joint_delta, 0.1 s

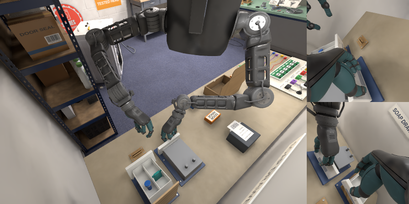R joints 78 53 -98 102 101 -29 -50, 544 -118 1000, 28 11 -95, 14 98 15, 40, tips 15 20 125, 24 74 126, 6 74 125, -10 40 66. L joints 34 24 -75 104 5 -70 42, 446 -11 861, 12 18 -98, -84 55 0, 44, tips 15 -17 124, 24 -76 125, 7 -77 125, -10 -40 66. Torso joints 455. Base. Camera 864 96 1602, -62 -29 -72, -37 93 -6

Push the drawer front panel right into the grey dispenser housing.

R500500500500500500500501t500500500i500500500m500500500r500500501 L500498500500498497501501t500500500i500500500m500500500r500500500 B500500500
